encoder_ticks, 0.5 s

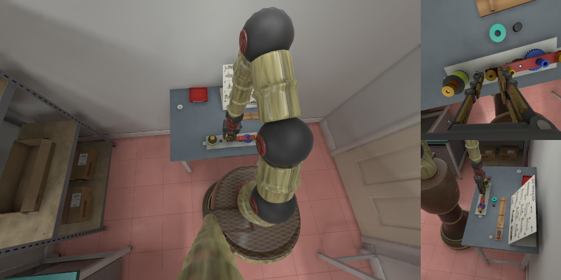R joints -9 34 23 123 -39 0 -122, 412 61 75, 0 -1 -100, -17 -99 0, 35. Torso joints 361. Camera 34 191 1026, 36 -2 -93, -4 -100 0
1944,2430,2310,3443,1601,2053,662,35,361

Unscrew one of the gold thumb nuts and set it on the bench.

1946,2405,2353,3420,1867,2054,952,35,361
